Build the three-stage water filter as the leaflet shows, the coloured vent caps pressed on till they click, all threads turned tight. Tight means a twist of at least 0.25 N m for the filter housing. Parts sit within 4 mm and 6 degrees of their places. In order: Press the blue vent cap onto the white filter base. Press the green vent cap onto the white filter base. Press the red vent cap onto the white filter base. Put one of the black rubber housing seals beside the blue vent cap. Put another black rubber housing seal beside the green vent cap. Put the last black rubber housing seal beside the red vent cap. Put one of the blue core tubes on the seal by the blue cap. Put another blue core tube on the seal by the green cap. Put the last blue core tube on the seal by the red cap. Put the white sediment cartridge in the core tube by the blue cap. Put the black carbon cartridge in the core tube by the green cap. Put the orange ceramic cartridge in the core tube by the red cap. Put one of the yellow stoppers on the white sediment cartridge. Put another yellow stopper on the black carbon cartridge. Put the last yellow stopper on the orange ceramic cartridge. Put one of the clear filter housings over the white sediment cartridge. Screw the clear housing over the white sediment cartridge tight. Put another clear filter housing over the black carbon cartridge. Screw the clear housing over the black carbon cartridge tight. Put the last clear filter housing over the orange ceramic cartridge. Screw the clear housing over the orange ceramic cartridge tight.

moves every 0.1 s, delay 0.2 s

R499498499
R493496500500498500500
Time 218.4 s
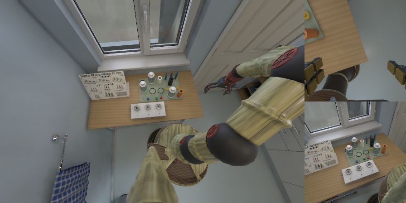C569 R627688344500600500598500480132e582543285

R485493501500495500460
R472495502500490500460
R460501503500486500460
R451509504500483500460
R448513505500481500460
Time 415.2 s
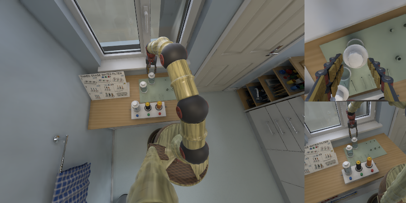C569 R499713415500600499598500481056e524583331

R501499500501497500500
R501501499501491500500
R501505497500484500500
R501510497500480500500
R502515497500483500460
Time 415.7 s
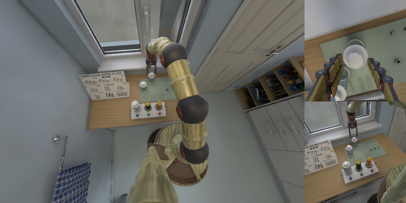C569 R499714415500600500599500489056e524583332

R501517498500491500460
R501514498500498500460
R501507499
R501500498501500501460
R501498498501500501460
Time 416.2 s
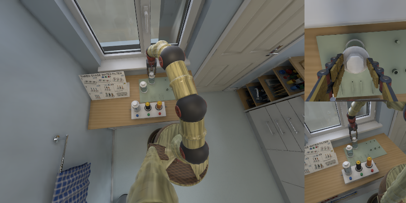C569 R500722415501600500600499507048e523587333

R501497498500500500490
R501498499500500500490
R500497499500500500490
hold
hold
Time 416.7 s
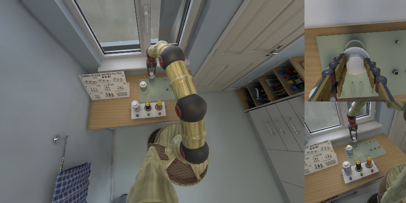C569 R500722415500600500600500508040e523588334

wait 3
R501498499
R501496498
R502489495500496500500
R503480491500491500500
R505475483500482500500
R507475475500473500500
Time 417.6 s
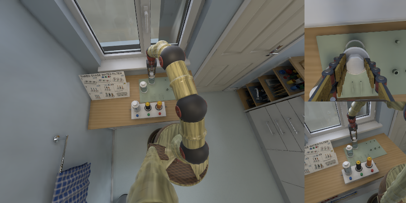C569 R500721414500600500600500509040e524586333

R508477469500467500500
R507478468499465500500
R506479468499465500500
R505480468499464500500
R504479468499464500500
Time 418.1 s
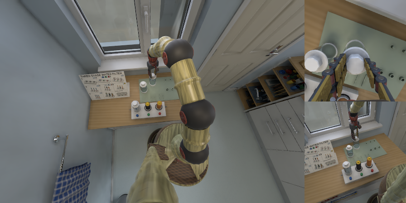C569 R502710403500600501585500553040e526572324

R503480467499464500500
R502480468500464500500
R501480468500464500500
R501480468499464499500
R500480468499464499500
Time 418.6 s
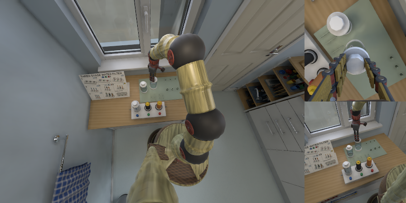C569 R504701387499600501537500593040e528559312

R498480469499464500500
R497480469500464500500
R497480469499464500500
R496480469499464500500
R495480469499464500500
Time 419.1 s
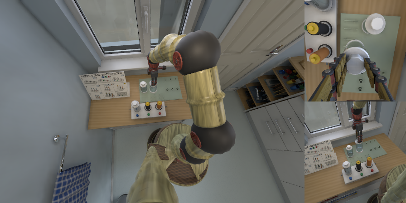C569 R503692372500600501474499597040e529549300

R494480469500464500500
R493480469500464500500
R492481469499464500500
R491482470499465500500
R490483470499465500500
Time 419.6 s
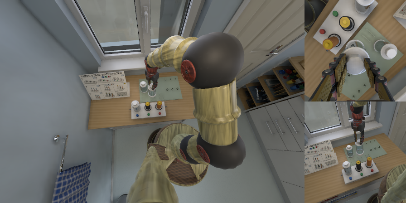C569 R500683357500600501422500562040e531541286

R489484470500464500500
R489487470499464500500
R488491471499466501500
R488497474499469501500
R491506480500476500500
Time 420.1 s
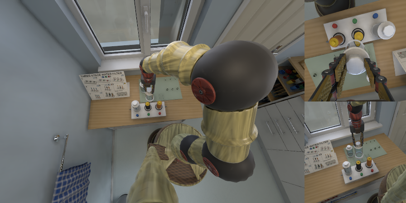C569 R494675343501600501400501504040e533535274

R494512486500484500500
R498509493499492500500
R500502497
hold
hold
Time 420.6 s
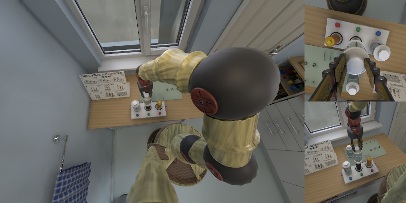C569 R490679335501600500406500467040e531535272

hold
R501503498
R501509497501500501500
R501516497
R501520498
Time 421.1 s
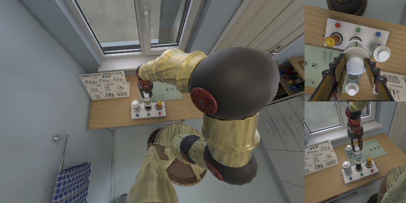C569 R490679334500600500406500467040e531536272

R501528499
R500535499
R501540498
R501540498
R502534498
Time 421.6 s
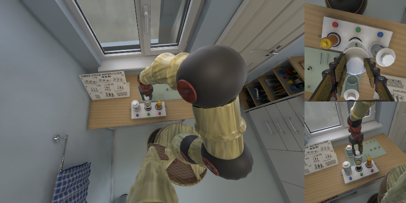C569 R490693334500600500406500467040e526541279

R501526499
R501517499
R501511498
R501506498
R501504498
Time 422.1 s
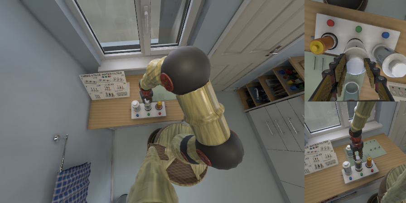C569 R490709334500600500406500467040e520549288

hold
R500503498
hold
hold
R500501499500525500500
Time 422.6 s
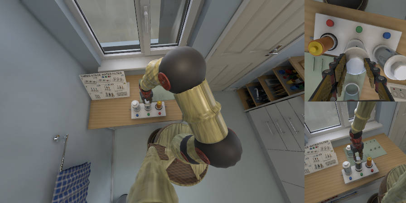C569 R490711334500600500406500467040e519551290

R500500499500549500500
R500500499500562500500
R500500499500563500500
R500500499500563500500
R501500499500563500500
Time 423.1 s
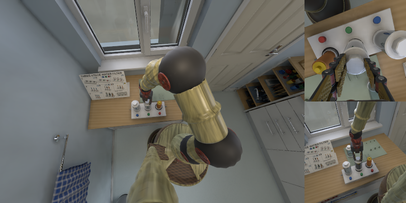C569 R490711334500600501405500530040e519551290

R501500499500563500500
R501500499500564500500
R501500499500564500500
R501500499500563500500
R502500499500563501500
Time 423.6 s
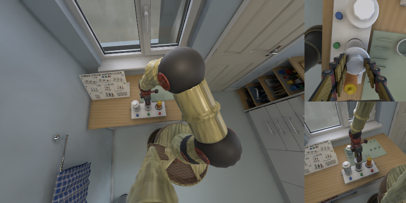C569 R490711334501600501484500599040e519551290

R502500499500563501500
R502500499500563500500
R502500498500563500500
R502500498500564500500
R502499498500564500500
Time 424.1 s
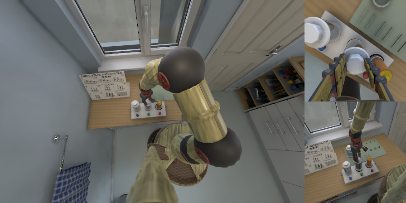C569 R490712335500600500580500559040e519551290

R502499498500563500500
R501499498500563500500
R501499497500563500500
R501499497500563500500
R501499497500563500500
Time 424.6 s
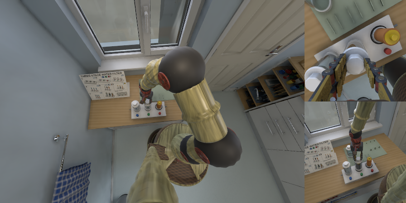C569 R490712335500600500589500454040e519551290

R501499497500563500500
R500499498500563500500
R500499498500562500500
R500499498500562500500
R500499498500559500517
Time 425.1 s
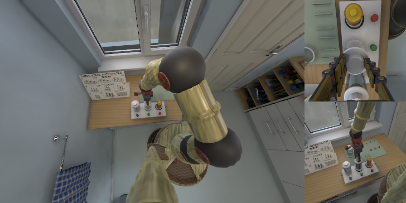C569 R490712334500600500499500400040e519551290

R500499498500538500500
R500499499500516500500
hold
hold
hold
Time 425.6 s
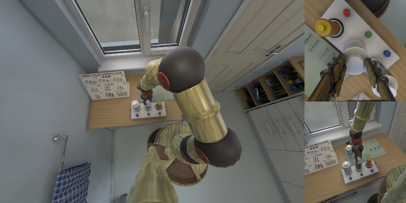C569 R490712334500600500437500422048e519551290

R502498498500495500500
R501496499500476500500
R500495499500454500500
R500495500501442500500
R500497499500439500500
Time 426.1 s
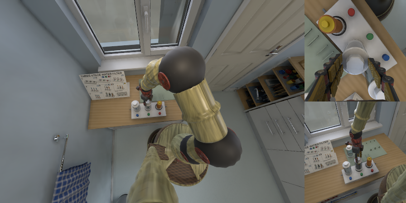C569 R490712334500600500455500411057e519551290

R501498499500439500500
R501499499500439500500
R501499499500439500500
R501499498500439500500
R501498498500439500500
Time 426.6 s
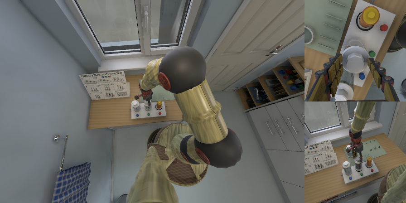C569 R490711334500600500556500417057e519551290

R501499498500439500500
R501498499500439500500
R501499499500440500500
R501498499500440500500
R501499499500439500500
